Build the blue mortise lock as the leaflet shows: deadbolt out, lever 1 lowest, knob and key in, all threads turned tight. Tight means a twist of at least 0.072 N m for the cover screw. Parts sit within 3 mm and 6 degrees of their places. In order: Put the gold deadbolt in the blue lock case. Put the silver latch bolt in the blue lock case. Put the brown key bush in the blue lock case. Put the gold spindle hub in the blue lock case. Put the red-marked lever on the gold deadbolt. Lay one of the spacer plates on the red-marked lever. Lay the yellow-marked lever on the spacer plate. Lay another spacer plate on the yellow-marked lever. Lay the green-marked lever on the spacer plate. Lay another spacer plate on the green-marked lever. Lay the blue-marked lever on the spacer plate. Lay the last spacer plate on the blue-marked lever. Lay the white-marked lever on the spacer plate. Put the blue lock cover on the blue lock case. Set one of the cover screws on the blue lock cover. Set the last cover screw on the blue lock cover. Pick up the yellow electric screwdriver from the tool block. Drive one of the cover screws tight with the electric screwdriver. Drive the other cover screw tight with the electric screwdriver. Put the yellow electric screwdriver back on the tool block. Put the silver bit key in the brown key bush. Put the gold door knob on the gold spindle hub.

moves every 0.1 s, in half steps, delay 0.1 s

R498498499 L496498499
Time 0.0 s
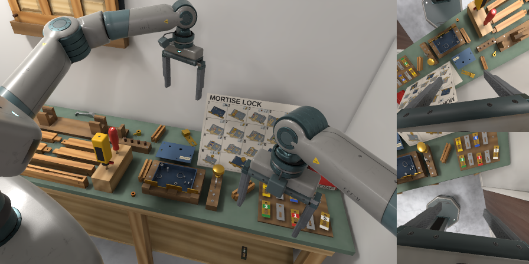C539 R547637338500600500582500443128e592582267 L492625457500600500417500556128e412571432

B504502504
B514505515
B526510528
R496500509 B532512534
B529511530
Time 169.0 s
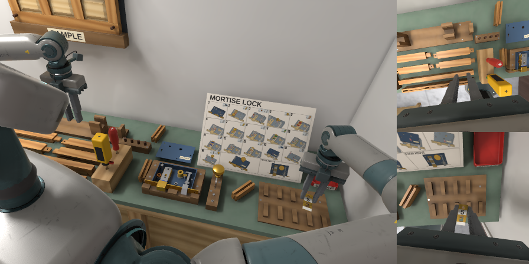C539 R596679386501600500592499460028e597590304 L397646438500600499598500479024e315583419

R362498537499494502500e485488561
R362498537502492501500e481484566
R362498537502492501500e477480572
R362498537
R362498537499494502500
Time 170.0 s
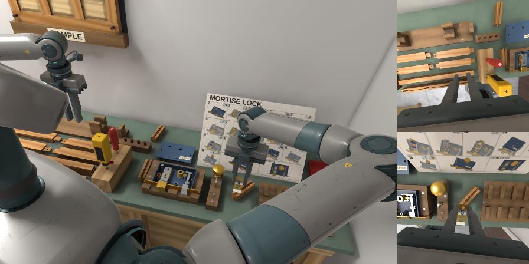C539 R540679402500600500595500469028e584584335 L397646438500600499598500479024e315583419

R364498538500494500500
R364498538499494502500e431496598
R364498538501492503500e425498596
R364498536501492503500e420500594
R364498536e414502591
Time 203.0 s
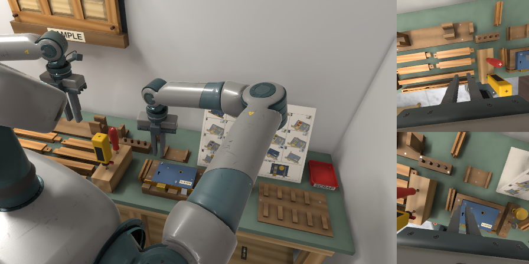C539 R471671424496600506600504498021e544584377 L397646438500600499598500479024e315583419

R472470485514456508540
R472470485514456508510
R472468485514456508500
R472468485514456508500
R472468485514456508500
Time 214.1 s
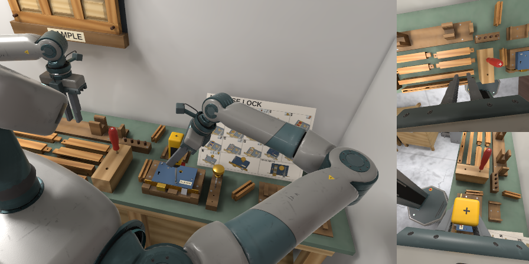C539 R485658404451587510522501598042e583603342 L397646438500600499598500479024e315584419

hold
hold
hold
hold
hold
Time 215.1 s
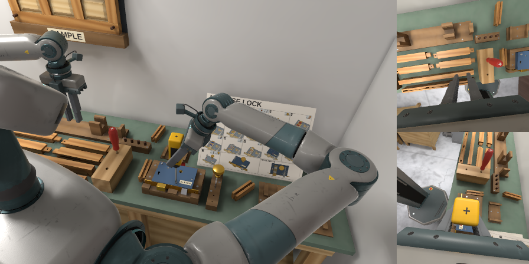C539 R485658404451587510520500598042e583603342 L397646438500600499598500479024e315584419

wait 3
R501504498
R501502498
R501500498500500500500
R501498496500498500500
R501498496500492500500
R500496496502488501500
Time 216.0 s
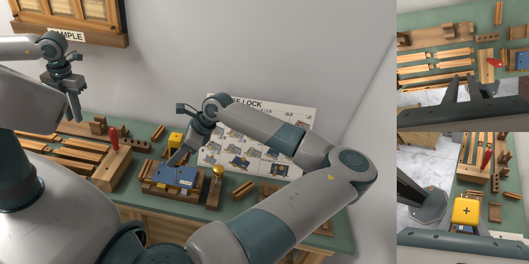C539 R485658404451587509519501598042e583603342 L397646438500600499598500479024e315584419

R500494496502488501500
R500490496
R501482496500496500500
R501478496
hold
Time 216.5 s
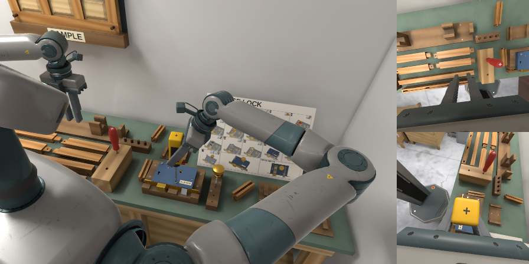C539 R485656404450587507514500599042e582603343 L397646438500600499598500479024e315584419

hold
hold
R501496498
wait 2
R498488499
R496480505
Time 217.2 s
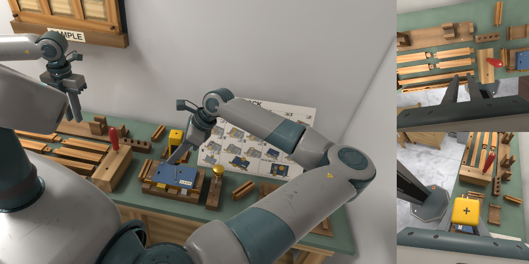C539 R485655404450587506513500599042e582603343 L397646438500600499598500479024e315584419

R483478523e481482527
R467482547
R451490571
R441494587
R441496587
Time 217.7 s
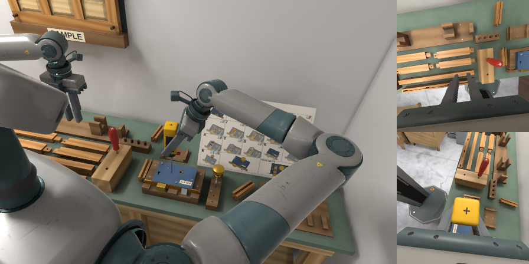C539 R479652414450587506513501599042e574600353 L397646438500600499598500479024e315583419

R447498578
R462502556
R476506534
R491506514
hold
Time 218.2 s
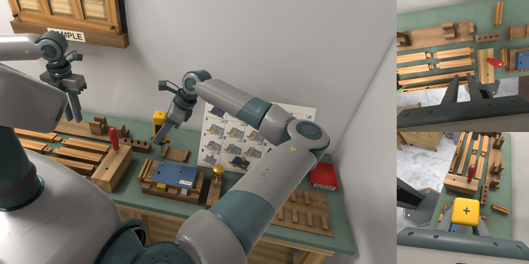C539 R471653426450587506513501599042e565601363 L397646438500600499598500479024e315583419

hold
hold
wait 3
R501502498e497498503
R503508499
R501512498
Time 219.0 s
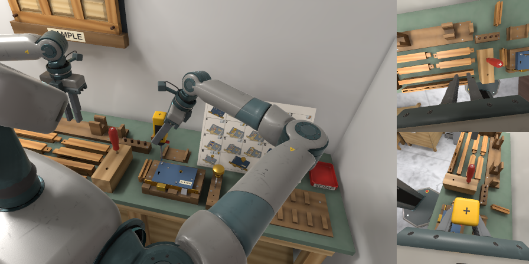C539 R471654426450587506513500599042e565601363 L397646438500600499598500479024e315583419

R501512496
R501512496
R501512496
R501510496
R501510498
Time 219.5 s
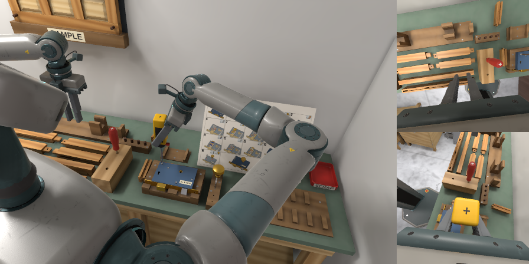C539 R471656427450587506513500599042e565603363 L397646438500600499598500479024e315583419

hold
R501510498500500500500
R501512498
hold
hold
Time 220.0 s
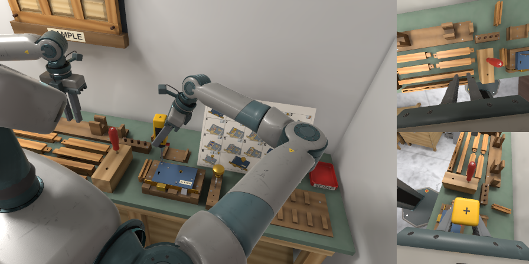C539 R471657427450587506513501599042e565603363 L397646438500600499598500479024e315583419

R501512498
hold
R501514498
hold
hold
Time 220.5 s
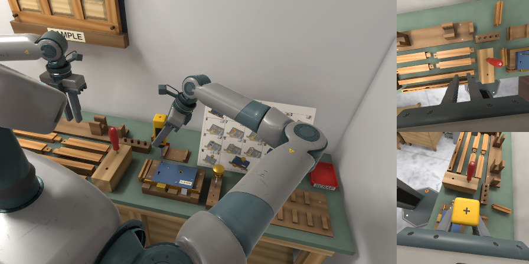C539 R471657427450587506513501599042e565603363 L397646438500600499598500479024e315583419

hold
hold
hold
R501514498
hold
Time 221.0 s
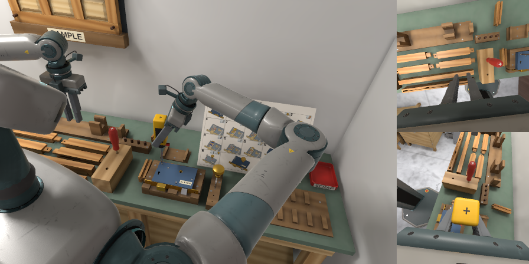C539 R471657427450587506513501599042e565603363 L397646438500600499598500479024e315583419

hold
hold
hold
hold
hold
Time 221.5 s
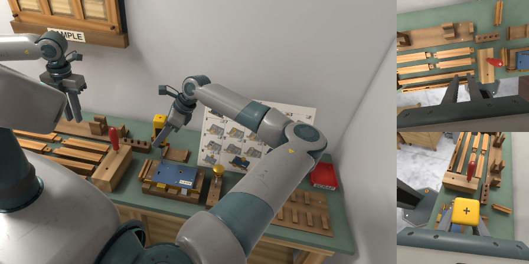C539 R471657427450587506513501599042e565603363 L397646438500600499598500479024e315583419

hold
hold
hold
hold
hold
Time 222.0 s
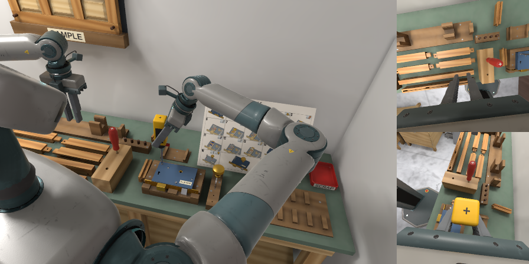C539 R471657427450587506513501599042e565604363 L397646438500600499598500479024e315583419

hold
hold
hold
hold
hold
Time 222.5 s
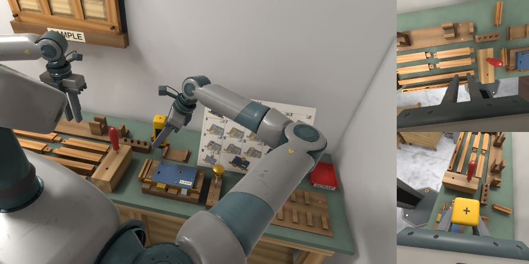C539 R471658427450587506513501599042e565604364 L397646438500600499598500479024e315583419

hold
hold
hold
R501508498
hold
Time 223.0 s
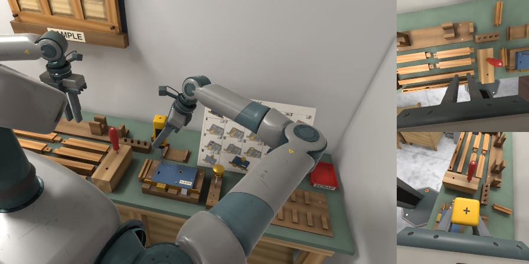C539 R471658426450586506512500599042e565604363 L397646438500600499598500479024e315583419

hold
hold
hold
R501504498
R501500498
R501498498500502500500
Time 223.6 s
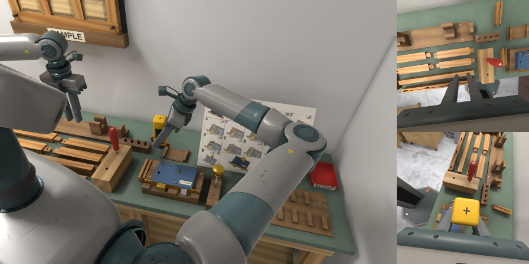C539 R471658426450587506512500599042e565604364 L397646438500600499598500479024e315583419

R501498498500498500500
R501498496500492500500
R501496496502488501500
R500492496502488501500
R501488496
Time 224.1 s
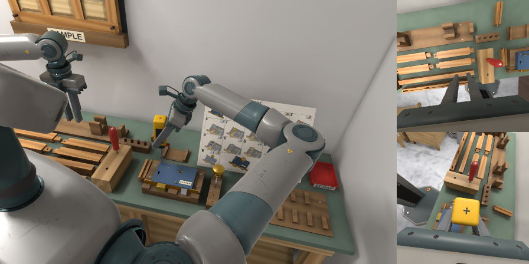C539 R471658426450586503507500600042e565605364 L397646438500600499598500479024e315583419

R501482496
R501480496
R500482496
hold
hold
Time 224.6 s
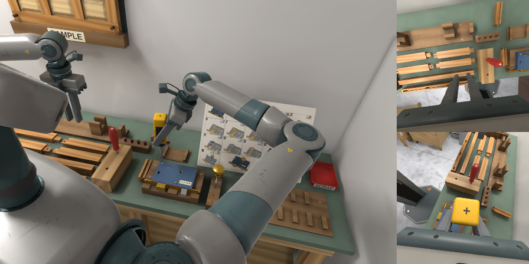C539 R471655426450586503505500600042e564603364 L397646438500600499598500479024e315583419

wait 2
R499486497
R493476495
R469470491500502500500e484478513
R440472484500506500500e472472524
R408480478501508498500e457472535
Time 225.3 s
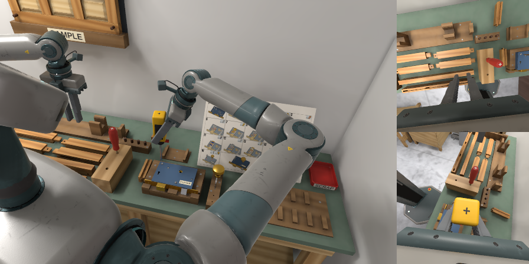C539 R468652426450586503506500600042e562600366 L397646438500600499598500479024e315583419

R390490475501512498500e446472541
R378494473500512500500e438476545
R377496470499512502500
R375496470499512502500
R377496470502512501500
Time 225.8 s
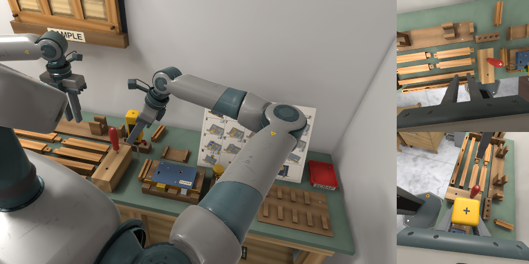C539 R447651422451587506513500599042e553596373 L397646438500600499598500479024e315584419

R382496472502512501500
R396496475502510501500
R424502480500508500500
R452506486e461492517
R478506491
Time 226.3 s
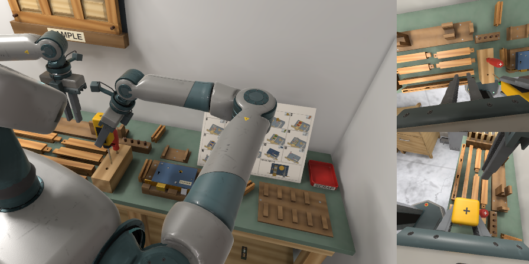C539 R423651417452587511521500598042e536591382 L397646438500600499598500479024e315583419

hold
hold
hold
hold
hold
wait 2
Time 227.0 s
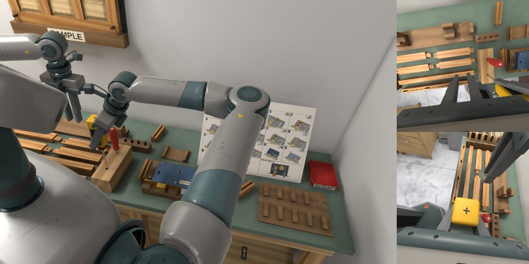C539 R421652416451587511521500598042e535591382 L397646438500600499598500479024e315583419

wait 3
R501504496
R500512496
R500520496
R500526496
R501532496
R501538496
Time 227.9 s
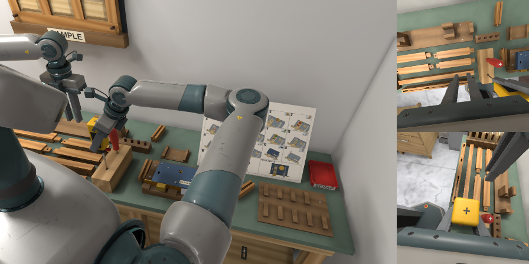C539 R421657416451587511521500598042e534594383 L397646438500600499598500479024e315583419

R501542496
R501548498
R501550498
R501548498
R501538496
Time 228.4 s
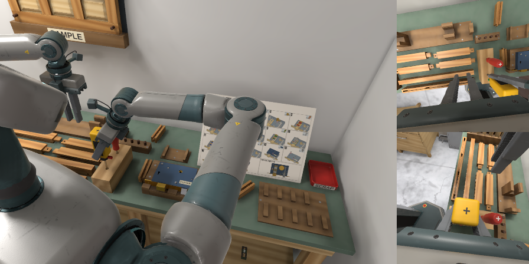C539 R421667416451587511521500598042e534600383 L397646438500600499598500479024e315583419

R501526496e502516501
Re497506501
hold
R501500496
hold
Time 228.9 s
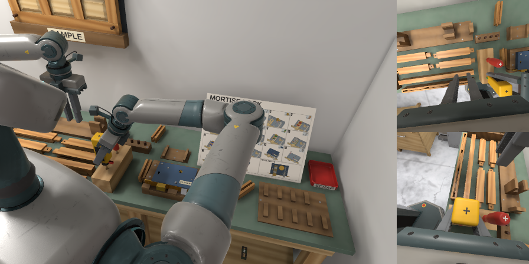C539 R421671416451587511521500598042e534602384 L397646438500600499598500479024e315583419

hold
hold
R501498496500502500518
hold
hold
hold
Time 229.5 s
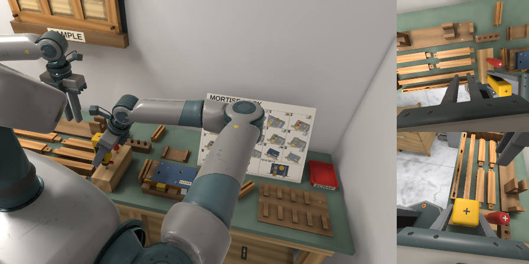C539 R421670416452587511522500597060e534602384 L397646438500600499598500479024e315583419

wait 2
R506488496
R515474495
R527450491
R538432489
R545418487e543454476
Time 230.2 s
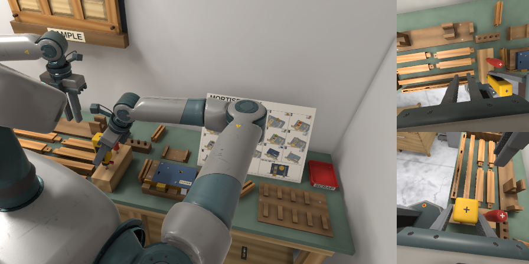C539 R424666416452587511522500597060e538599382 L397646438500600499598500479024e315583419

R550416487e545450472
R552422488498506499500e543452471
R558436488496512499500e542454469
R570458490491524495500
R583478491488534493500
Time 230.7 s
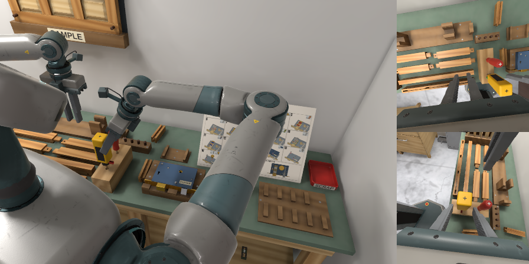C539 R433652414452587512525500597060e545590377 L397646438500600499598500479024e315583419

R593492492486542491500
R597498492486544491464
R597500492486546491500
R598502490485546490500
R598500490485546490500e542472458
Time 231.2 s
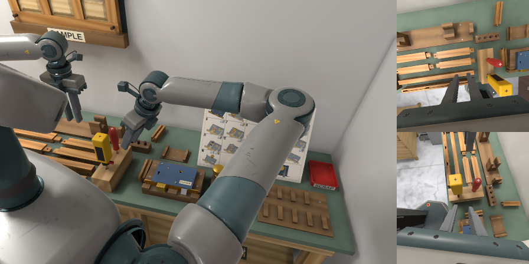C539 R453649413462591517554507584024e557582367 L397646438500600499598500479024e315583419

R598500490485546490500e540472457
R600500491485546490500e538472457
R598500490485544490500e535478460
R598500490485544490500e532478461
R598498490486544491500
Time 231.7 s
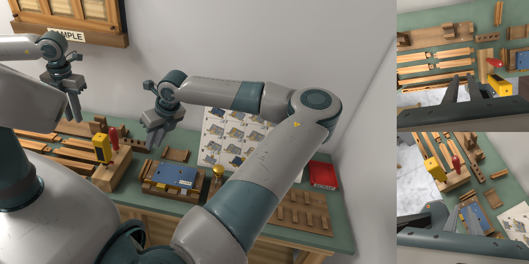C539 R473650411474595517578511562024e565577358 L397646438500600499598500479024e315583419

R599500488486546491500
R599500488485546490500
R599500488485546490500
R597500488485546490500
R597498488485546490500e519482467
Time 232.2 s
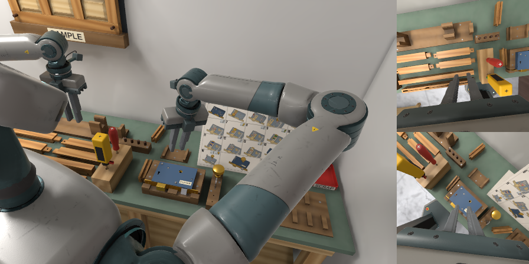C539 R493650410485598513594510532024e572574350 L397646438500600499598500479024e315583419

R597498488485546490500
R599498488486546491500
R597502486486544491500
R597516486487544489500
R593536486485542488500
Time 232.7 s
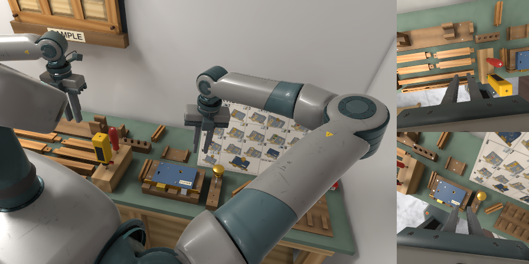C539 R513650408494600506600506499024e576572342 L397646438500600499598500479024e315583419

R574570490488536491500e511528498
R552602492491526495500e509546510
R530618494
R515618495499506497500
R504594495
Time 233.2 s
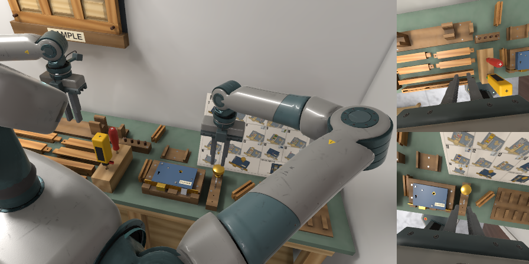C539 R526668406499600500598501479024e579581343 L397646438500600499598500479024e315584419

R500566496
R499534497
hold
R501504498
hold
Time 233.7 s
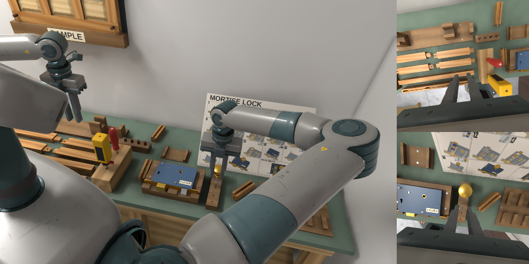C539 R526679406500600500598500478024e579586345 L397646438500600499598500479024e315584419

hold
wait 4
R501508496
R501518496
R500532496
R499538497
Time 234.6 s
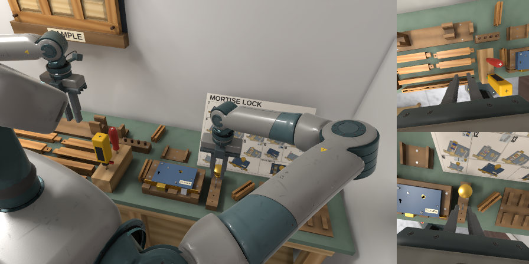C539 R526681406500600500598500478024e579588345 L397646438500600499598500479024e315583419

R499538497e496520511
R501530498
R501518498
R501508496
hold
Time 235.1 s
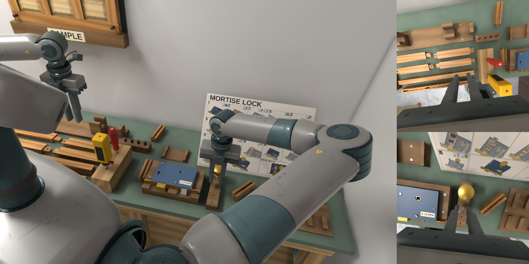C539 R526687406500600500598500478024e579590346 L397646438500600499598500479024e315584419

hold
R501500496500500500476
hold
R501498498
R501498498
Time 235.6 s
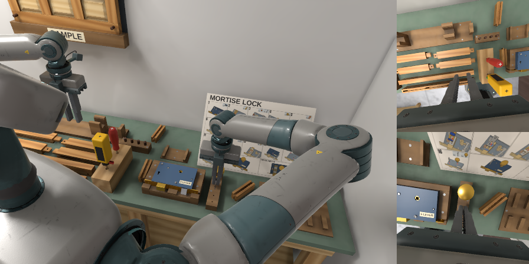C539 R526688406500600500598500478004e579590346 L397646438500600499598500479024e315584419

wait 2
R501488498
R501478498
R501466498
R501458496
R501448498
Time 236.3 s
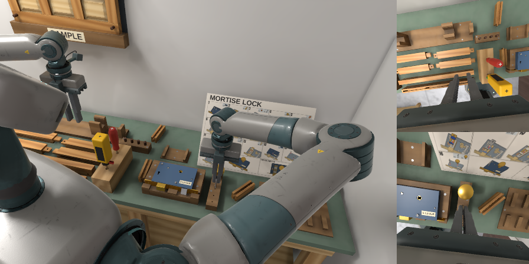C539 R526683406500600500598500478004e579588346 L397646438500600499598500479024e315584419

R496438499
R471434502e483460511
R441436508e467456530
R405454513
R381474519
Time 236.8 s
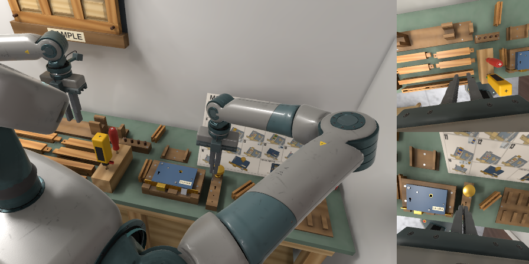C539 R518671407500600500598500478004e575580349 L397646438500600499598500479024e315583419

R368492521
R363498523e413496589
R361498522e408494585
R364498521
R371498519
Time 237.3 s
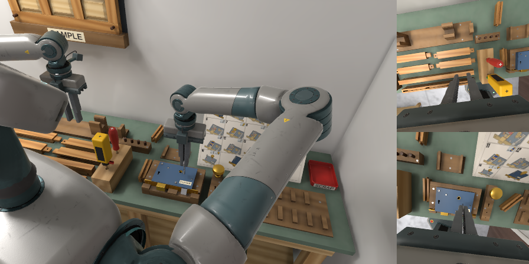C539 R491670413501600500598499478004e557578366 L397646438500600499598500479024e315583419

R382500517
R411504513
R441508508
R471508502
hold
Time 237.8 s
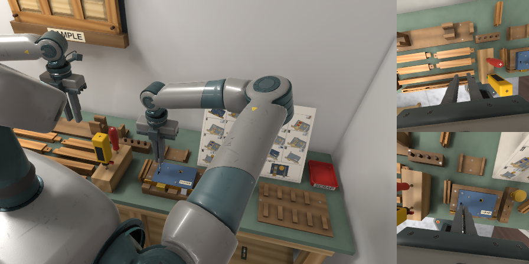C539 R474671415501600500598499478004e545579375 L397646438500600499598500479024e315583419

hold
hold
hold
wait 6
R501500498500502500500
R501502498
